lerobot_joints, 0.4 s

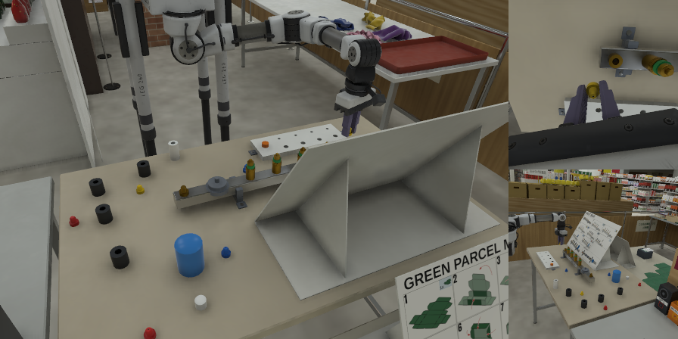R joints -81 98 86 86 83 94 158, 693 343 957, -1 1 -100, 28 -96 -1, 20. Torso joints 620. Base. Camera 1413 -265 1482, -73 32 -60, 39 92 2
{"j1.pos": -80.6, "j2.pos": 97.5, "j3.pos": 86.4, "j4.pos": 86.4, "j5.pos": 83.3, "j6.pos": 94.4, "j7.pos": 157.7, "grip.pos": 18, "t1.pos": 620.4, "forward.pos": 0.0, "left.pos": 0.0, "turn_left.pos": 0.0}

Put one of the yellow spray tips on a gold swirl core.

{"j1.pos": -73.9, "j2.pos": 100.1, "j3.pos": 83.7, "j4.pos": 89.7, "j5.pos": 80.1, "j6.pos": 96.7, "j7.pos": 156.8, "grip.pos": 10, "t1.pos": 620.4, "forward.pos": 0.0, "left.pos": 0.0, "turn_left.pos": 0.0}
